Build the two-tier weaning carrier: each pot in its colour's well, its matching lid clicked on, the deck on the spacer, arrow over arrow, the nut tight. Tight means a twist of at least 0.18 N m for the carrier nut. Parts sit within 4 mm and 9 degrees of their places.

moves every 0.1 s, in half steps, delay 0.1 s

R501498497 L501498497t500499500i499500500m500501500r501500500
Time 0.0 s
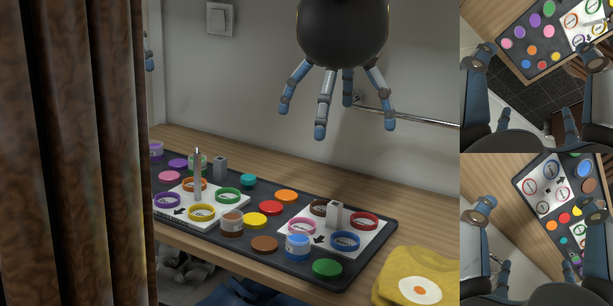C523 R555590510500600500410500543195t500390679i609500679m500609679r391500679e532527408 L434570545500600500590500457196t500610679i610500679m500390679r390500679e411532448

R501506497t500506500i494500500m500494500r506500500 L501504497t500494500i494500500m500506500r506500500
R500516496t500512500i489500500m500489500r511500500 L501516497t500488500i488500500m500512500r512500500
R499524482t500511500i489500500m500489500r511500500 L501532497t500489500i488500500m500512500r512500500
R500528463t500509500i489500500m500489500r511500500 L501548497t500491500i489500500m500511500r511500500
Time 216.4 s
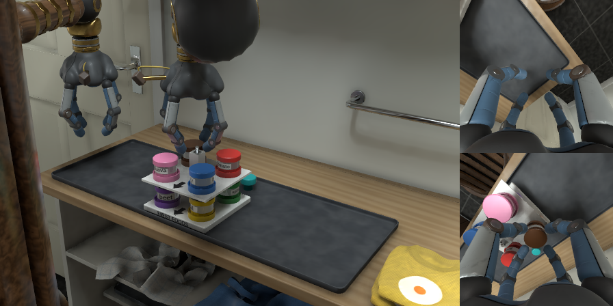C523 R482610524500600501558500581059t500460679i539500678m500539679r461500679e496528420 L421612554500600500441500419062t500541679i541500678m500460679r460500678e389535454

Rm500502500
Rm500501500
Rr499500500
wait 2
R500484497
R503468498t500503500i498500500m500497500r503500500
R513458498500494500500t500509500i492500500m500492500r509500500
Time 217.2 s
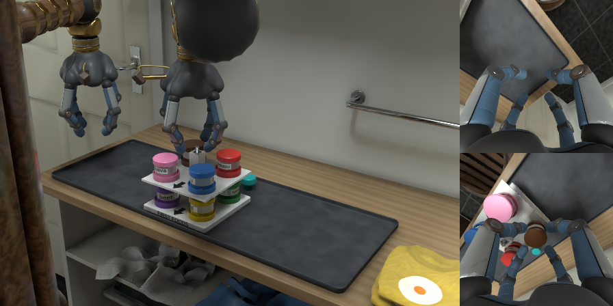C523 R482607524500600501559499581059t500461679i539500679m500540679r460500679e496528420 L421612554500600500441500419062t500541679i541500678m500460679r460500678e389535454

R524458500499484498500t500512500i488500500m500488500r512500500
R547470504497474500500t500513500i488500500m500488500r512500500
R567486509498468501500t500511500i488500500m500487500r513500500
R577496512500466500500t500506500i494500500m500494500r506500500
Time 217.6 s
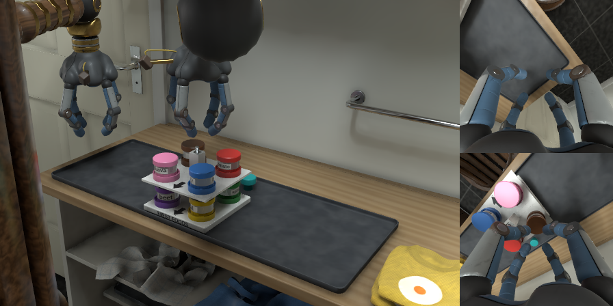C523 R490600525500600500546500589035t500474679i528500679m500528679r472500679e499527421 L421612554500600500441500419062t500541679i541500678m500460679r460500678e389535454

R579502511500464500500t500504500i494500500m500494500r506500500
R575508508500464500500t500504499i495500498m500495498r505500498
R569516508502466499500t500501500i497500500m500497500r502500500
R553536506502466499500i499500500m500499500
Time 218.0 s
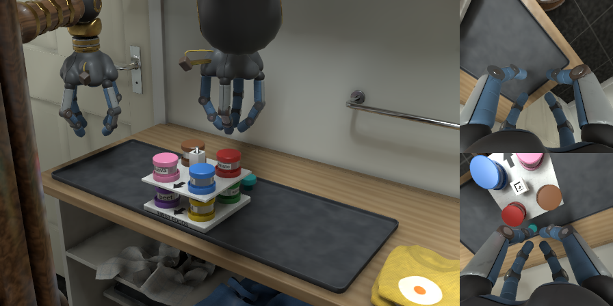C523 R507602528500600500519500598021t500480679i521500678m500521679r480500679e505525423 L421612554500600500441500419062t500541679i541500678m500460679r460500678e389535454

R534556503500464500500r499500500
R517568500500464500500t500499500
R506570498502466499500
R499556496502474499500
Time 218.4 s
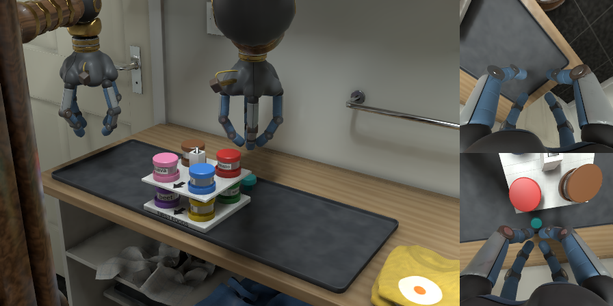C523 R514615529499600499492501600022t500479679i521500679m500521679r479500679e508523427 L421612554500600500442500419062t500541679i541500678m500460679r460500678e389535454

R498534497502484499500
R498516497502492499500
hold
hold
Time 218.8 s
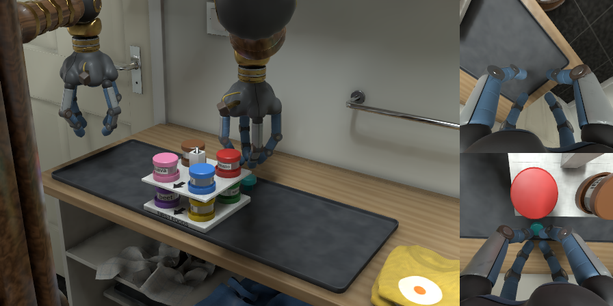C523 R513622529500600499481501598022t500479679i521500679m500521679r479500679e508522429 L421612554500600500441500419062t500541679i541500678m500460679r460500678e389535454

hold
hold
R500510500
R500520500
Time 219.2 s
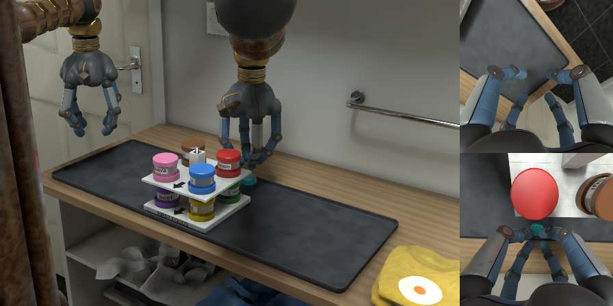C523 R513623529500600500481500598022t500479679i521500679m500521679r479500679e508522429 L421612554500600500441500419062t500541679i541500678m500460679r460500678e389535454

R500526500
R502528499
R500522497
R500514497
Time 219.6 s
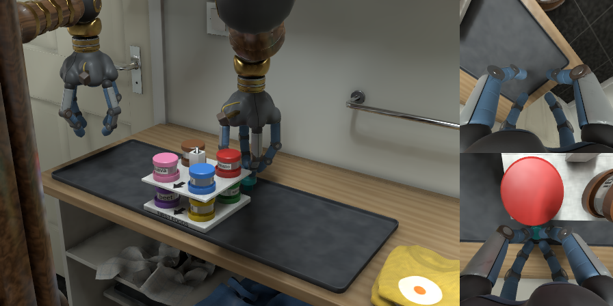C523 R513629529500600499481501598022t500479679i521500679m500521679r479500679e508520432 L421612554500600500441500419062t500541679i541500678m500460679r460500678e389535454

R502506503
R506504508
R510504515i501502501
R512502516
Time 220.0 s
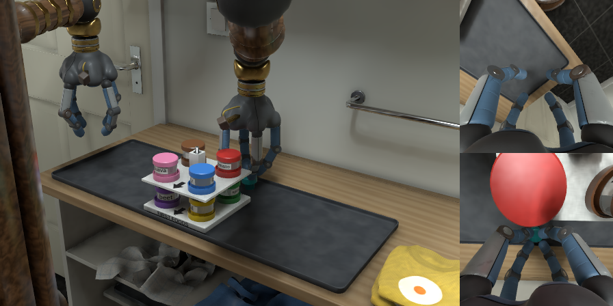C523 R514630531500600499481500598022t500479679i519498678m500521679r479500679e508518436 L421612553500600500442500419062t500541679i541500678m500460679r460500678e389535454

R510502515
R509502513i503504502
hold
R503502500
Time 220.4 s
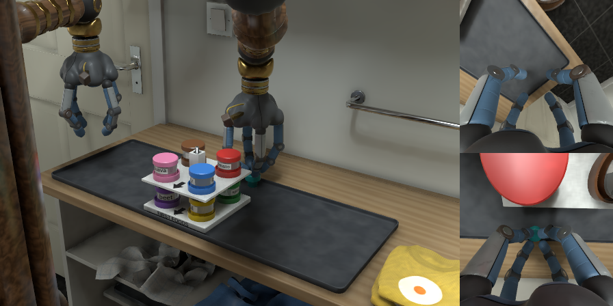C523 R516630535500600499481501598022t500479679i519498678m500521679r479500679e509515441 L421612554500600500441500419062t500541679i541500678m500460679r460500678e390535454

Ri504504502
hold
Rt500497500i507504502m500503500r497500500
R502494496t500490500i514504502m500509500r492500500
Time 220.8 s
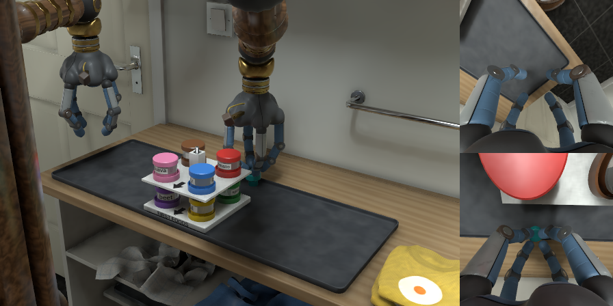C523 R516630535500600499481501598022t500479679i521500678m500521679r479500678e509515441 L421612554500600500441500419062t500541679i541500678m500460679r460500678e389535454

R501484494t500483500i521504501m500514500r487500500
R498476494t500488500i512499500 L500498497
R497474492t500495500i504497499
R497482490i498497499
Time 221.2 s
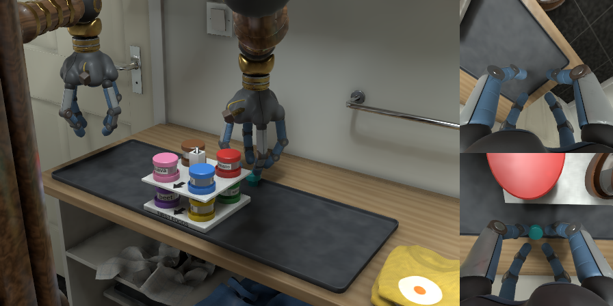C523 R516627535500600500481500598049t500464679i537502680m500533679r467500678e509518437 L421612554500600500441500419062t500541679i541500678m500460679r460500678e389535454

R499488491
hold
hold
hold
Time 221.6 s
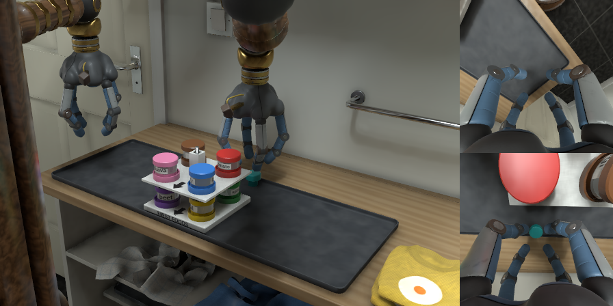C523 R516625533500600500481500598050t500465679i535500679m500535679r466500679e509519435 L421612554500600500442500419062t500541679i541500678m500460679r460500678e389535454

hold
R499498496
hold
hold
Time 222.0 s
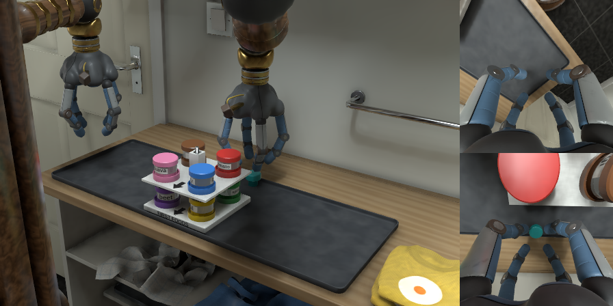C523 R515625533500600500481500598050t500465679i535500679m500535679r466500679e509519435 L421612554500600500441500419062t500541679i541500678m500460679r460500678e389535454

hold
R503510498500494500500
R503524498500488500500
R503532498
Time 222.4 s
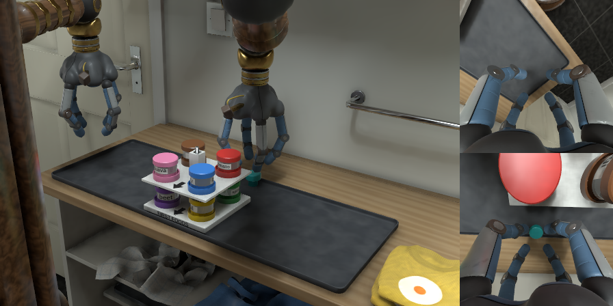C523 R516627533500600499478501597050t500465679i535500679m500535679r466500679e509518437 L421612554500600500441500419062t500541679i541500678m500460679r460500678e389535454

R502532499
R499526496
R500514497503500500500
R500504497
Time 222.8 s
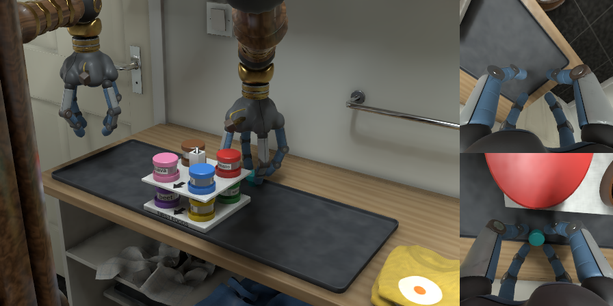C523 R516634534500600499476501597050t500465679i535500679m500535679r466500679e508515441 L421612554500600500441500419062t500541679i541500678m500460679r460500678e389535454

hold
R499498496
hold
Rt500503500i498500500m500497500r502500500
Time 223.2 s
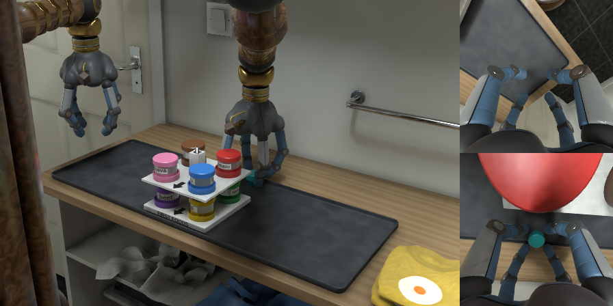C523 R516634534500600500476500597049t500465679i535500679m500535679r466500679e508515440 L421612554500600500441500419062t500541679i541500678m500460679r460500678e389535454

Rt500508500i492500500m500491500r508500500
Rt500512500i488500500m500487500r511500500
Rt500508500i491500500m500495499r508500500
Rt500506498i492500497m500491496r508500497
Rt500511494i484500491m500481490r517500491
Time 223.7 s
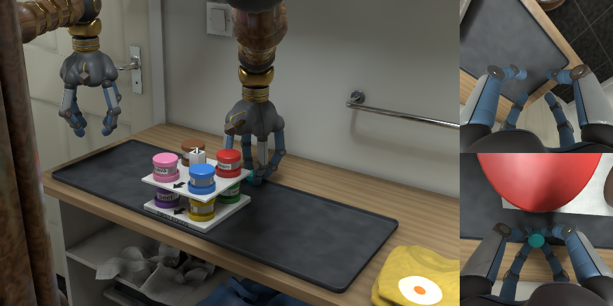C523 R516634534500600500476500597032t500475679i526500679m500527679r474500679e508515440 L421612554500600500441500419062t500541679i541500678m500460679r460500678e389535454

Rt500518489i475500484m500472484r526500484
hold
Rt500518490i476500486r526500485
Rt500512493i483500491m499480489r518500490
